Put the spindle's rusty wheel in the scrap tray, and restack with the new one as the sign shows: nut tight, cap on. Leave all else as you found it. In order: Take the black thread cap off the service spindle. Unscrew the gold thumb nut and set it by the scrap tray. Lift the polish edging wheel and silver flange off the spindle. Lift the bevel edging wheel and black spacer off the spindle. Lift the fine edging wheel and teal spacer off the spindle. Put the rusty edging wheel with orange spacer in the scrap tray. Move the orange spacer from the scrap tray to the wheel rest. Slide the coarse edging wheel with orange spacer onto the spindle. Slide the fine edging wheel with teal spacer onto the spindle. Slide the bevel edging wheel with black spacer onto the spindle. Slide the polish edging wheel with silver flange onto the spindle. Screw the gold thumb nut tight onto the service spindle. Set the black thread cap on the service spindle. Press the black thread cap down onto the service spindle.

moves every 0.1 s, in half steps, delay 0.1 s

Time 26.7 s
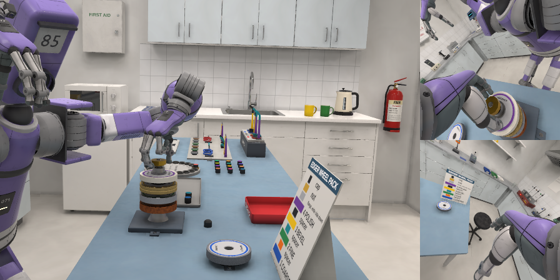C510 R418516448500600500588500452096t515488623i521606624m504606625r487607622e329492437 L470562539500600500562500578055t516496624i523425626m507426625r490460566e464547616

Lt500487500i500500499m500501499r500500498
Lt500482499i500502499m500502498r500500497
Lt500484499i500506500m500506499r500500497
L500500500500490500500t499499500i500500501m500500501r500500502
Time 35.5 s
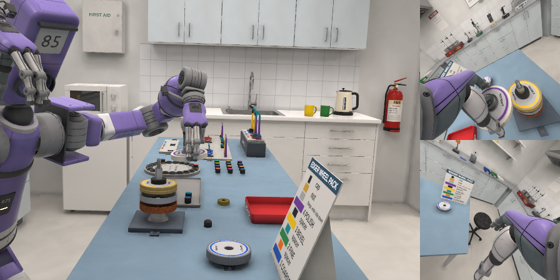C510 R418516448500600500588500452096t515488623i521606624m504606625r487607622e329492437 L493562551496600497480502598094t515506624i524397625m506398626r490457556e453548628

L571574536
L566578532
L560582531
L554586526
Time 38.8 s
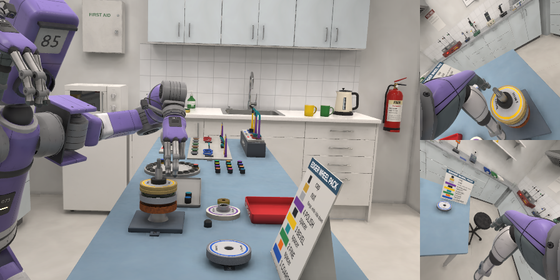C510 R418516448500600500588500452096t515488623i521606624m504606625r487607622e329492437 L471569540498600498480502598096t515512623i523398626m506394625r490460566e449547631

L481552490
L496548500
L500532502
L500518500i501496499
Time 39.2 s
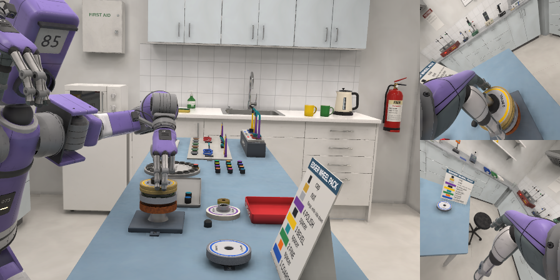C510 R418516448500600500588500452096t515488623i521606624m504606625r487607622e329492437 L470578539497600497480502598096t515512623i523396625m506394625r490460566e446547633

Li501497499
L500502502
hold
Lt500497501i500501500m500503500
Lt500492502m500508500
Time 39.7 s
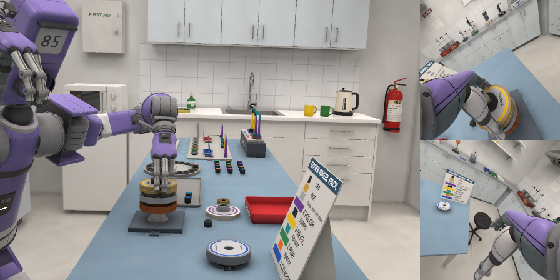C510 R418516448500600500588500452096t515488623i521606624m504606625r487607622e329492437 L470578539497600497480502598096t515512623i524394624m506394625r490460566e446547633

Lt500497501i500503501m500501500
Lt500484504i500509503m500506501r500500498
Lt501469504i499516504m500513501r500500497
Lt501460503i499520504m500518501
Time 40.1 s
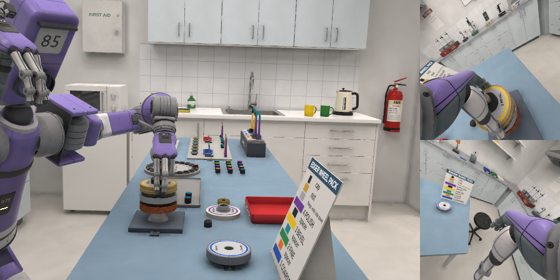C510 R418516448500600500588500452096t515488623i521606624m504606625r487607622e329492437 L470578539497600497480502598096t515508624i524396625m506398626r490460564e446547633

Lr500500497
L502496500t502460502i499523504m500519500r500500497
L502490502t502459502m500519499
L500480502r500500497
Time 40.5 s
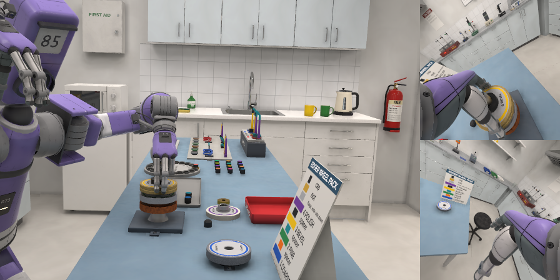C510 R418516448500600500588500452096t515488623i521606624m504606625r487607622e329492437 L470577539497600498480502598094t515508624i525398625m507399626r490460561e446547633

L500470502
L500456502i498521503r500499497
L500444502
L500434502
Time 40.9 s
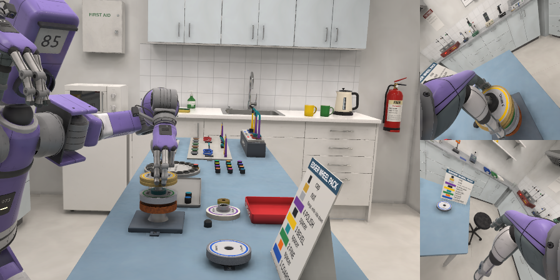C510 R418516448500600500588500452096t515488623i521606624m504606625r487607622e329492437 L470570539497600497480502598094t515508624i524398625m506399626r490459558e449547631

Re502500500 L500426502r500499499e528492478
L500410502e534488468
L505402495500502500500e547484454
Re498500498 L524426469500508500500i498520503m500517499r500499499e561488438
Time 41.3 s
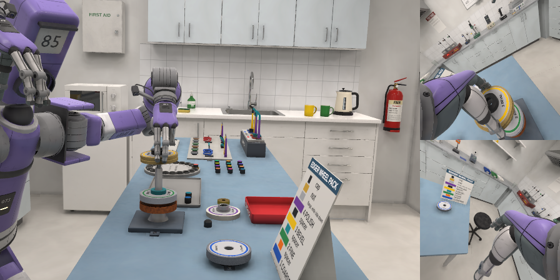C510 R418516448500600500588500452096t515488623i521606624m504606625r487607622e329492437 L470553539497600497481502598094t515509624i524399626m506400626r490458557e456545625

L547468442500516500500
L560518428500522500500
L562550428500526500500
L556568435500526500500
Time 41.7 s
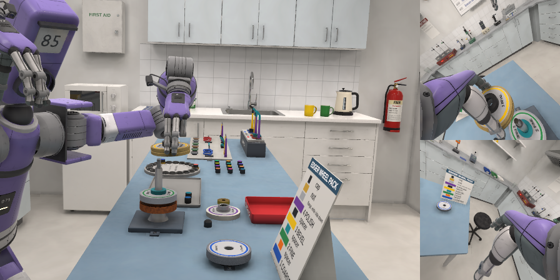C510 R418516448500600500588500452096t515488623i521606624m504606625r487607622e329492437 L481554526496600498495502600094t515509624i524399626m506400626r490457556e468547610

L553576437500526498500
L548586444500528498500e523534455
L542594450498528498500
L534598462498526498500
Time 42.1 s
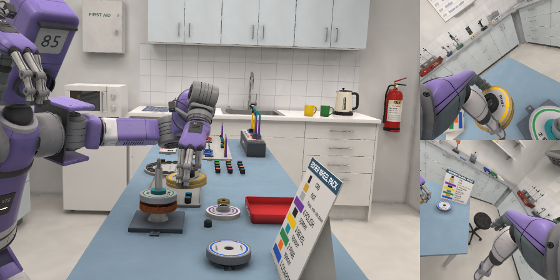C510 R418516448500600500588500452096t515488623i521606624m504606625r487607622e329493437 L492572514496600499515502599094t515509624i524399626m506400626r490457556e474555599

L526604469500526498500
L518600480500522500500
L509590489500516500500
L503572496500508498500e494524501
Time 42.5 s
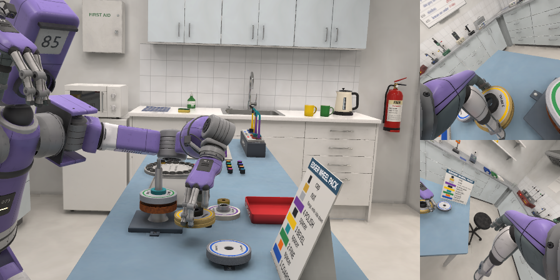C510 R418516448500600500588500452096t515488623i521606624m504606625r487607622e329493437 L496593509495600500531502595094t515509624i524399626m506400626r490457556e474564593

L500556500
L500534500
L500518500500500500500
L500506500
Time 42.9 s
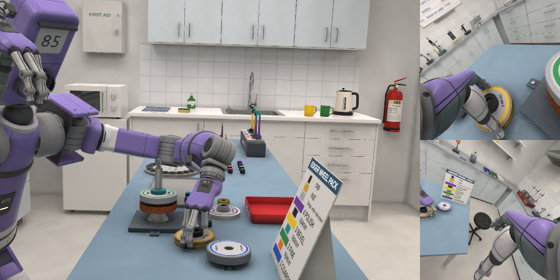C510 R418516448500600500588500452096t515488623i521606624m504606625r487607622e329492437 L496602509496600499532502595095t515509624i524398626m506400626r490457556e473567594

hold
hold
L500504500t501479503i499510502m500509500
L500506500t499500500i500499500m500501500
Lt500501500m500499500
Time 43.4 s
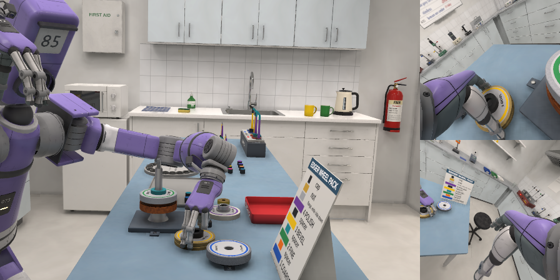C510 R418516448500600500588500452096t515488623i521606624m504606625r487607622e329492437 L496602509496600499532503595096t515511623i523398626m506400626r490457556e473567594

L500500502i500498499m500498500
L500486502t501500500m500498500
L498466502m500498500
L495444505500494502500t500501500
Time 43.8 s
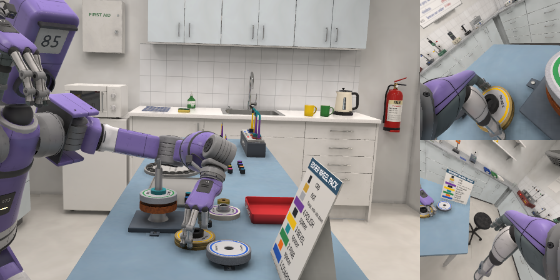C510 R418516448500600500588500452096t515488623i521606624m504606625r487607622e329492437 L496599509496600499532502595096t515512623i523399626m506398626r490457556e474566594

L490432513501488506500m500498500r500501502
L476428531503480512500i500495499m500497500r500501505
L462426549504472516500i501494498r500502506
L453438560502468518500r500502506e471466572
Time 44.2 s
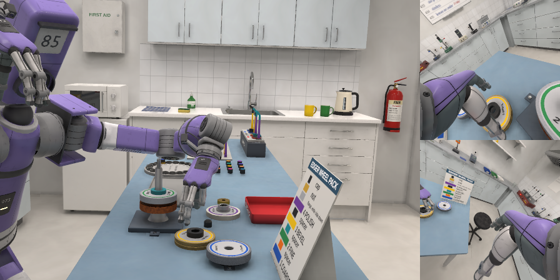C510 R418516448500600500588500452096t515488623i521606624m504606625r487607622e329492437 L491584515489599500518502598096t515512623i523397625m506395626r490459560e472560601

L447450565502468518500m500499499r500501505
L444458569500468518500i500499500
L440470572500468518500r500500502
L441488574498470518500
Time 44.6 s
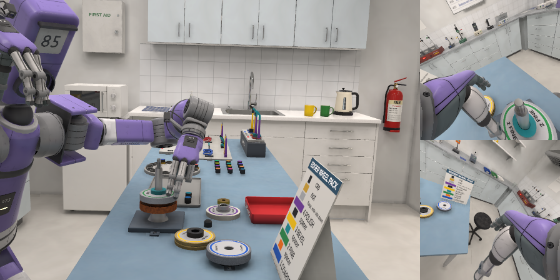C510 R418516448500600500588500452096t515488623i521606624m504606625r487607622e329493437 L478575530477597496494502600096t515513623i524394624m506394625r490460565e462554619

L444508569498474516500
L465534545499484510500
L486552520501492506500
L498548502
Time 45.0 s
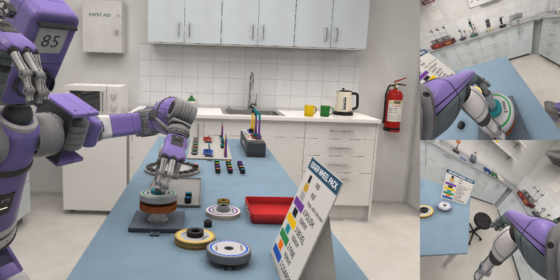C510 R418516448500600500588500452096t515488623i521606624m504606625r487607622e329493437 L470581540470595492480502598096t515513623i524394624m506394625r490460566e448549632

L500532500
L500516500
hold
hold
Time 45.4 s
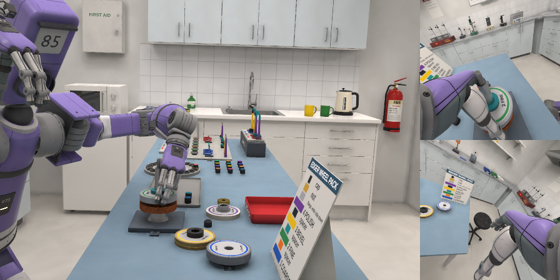C510 R418516448500600500588500452096t515488623i521606624m504606625r487607622e329492437 L470585539470595492480502598096t515513623i524394624m506394625r490460566e448550632

hold
hold
hold
L500498500
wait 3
Lt500490501i500505501m500506500
Li500510501
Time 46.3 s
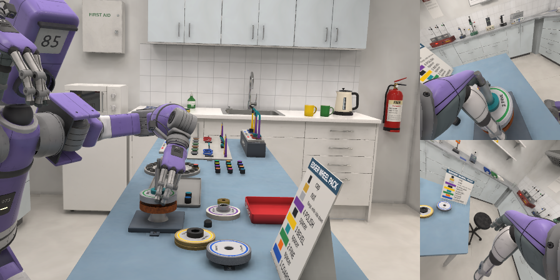C510 R418516448500600500588500452096t515488623i521606624m504606625r487607622e329492437 L470585539470595492480502598096t515512623i524394624m506394625r490460566e448550632

Lt500492501i500505501m500506500
Lt500491502i500504501
Lt501476503i499511503m500511501r500499498
Lt502461501i499520504m500518501r500500497
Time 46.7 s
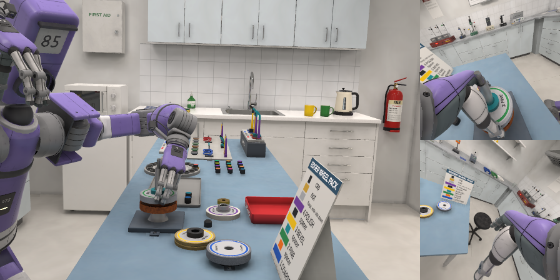C510 R418516448500600500588500452096t515488623i521606624m504606625r487607622e329492437 L470585540470595492480502598094t515507624i524397625m506398625r490460565e448550632

L500496500t502456499i498522503m500521500
L500492498i498523503r500500497
L500484498r500500497
L502474500
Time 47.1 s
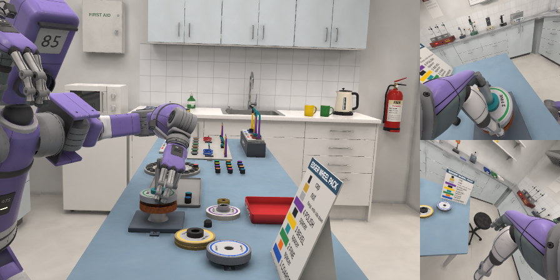C510 R418516448500600500588500452096t515488623i521606624m504606625r487607622e329492437 L470584539470595492480502598093t514506624i524398625m506398625r490460561e448550632

L502462500r500500497
L500452498
L500442498
L502436498r500499498
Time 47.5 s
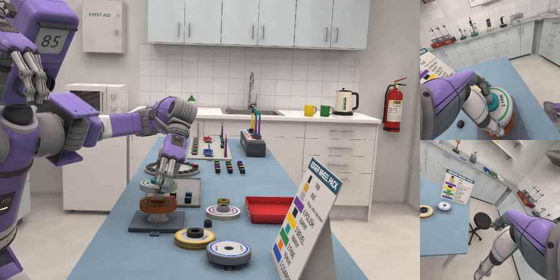C510 R418516448500600500588500452096t515488623i521606624m504606625r487607622e329492437 L470573540470595492480502598093t515506624i524398625m506398625r490460558e449549631

L502432500
L502428498
L502418498r500499499e529492476
L500404498e537486469
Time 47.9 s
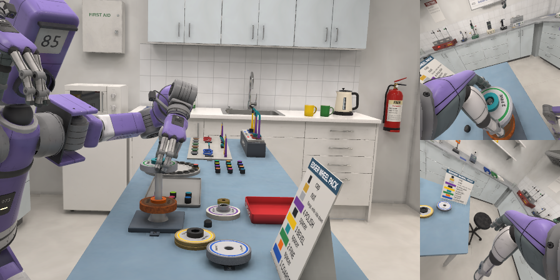C510 R418516448500600500588500452096t515488623i521606624m504606625r487607622e329492437 L470557539470595492480502598093t515505624i524398625m506398625r490458557e454549626

L519416494
L554450483
L582494476
L593532472
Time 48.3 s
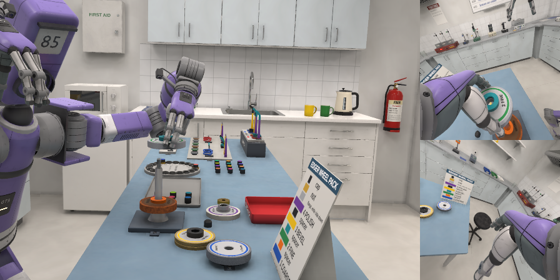C510 R418516448500600500588500452096t515488623i521606624m504606625r487607622e329493437 L480549536470595492480502598093t515505624i524398625m506398625r490458556e464548616

L593554470
L589564471
L589570473
L586572475e521520459
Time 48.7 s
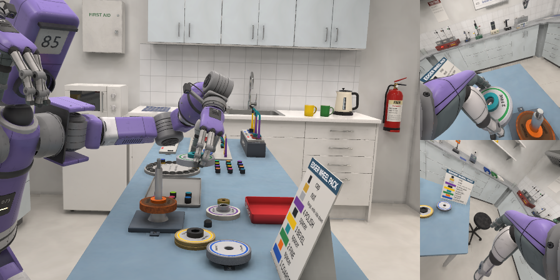C510 R418516448500600500588500452096t515488623i521606624m504606625r487607622e329493437 L501563530469595492480502598093t515505624i524398625m506398625r490458556e470553607

L584576476e519520457
L582578476e520520451
L578582476e520520447
L574584477
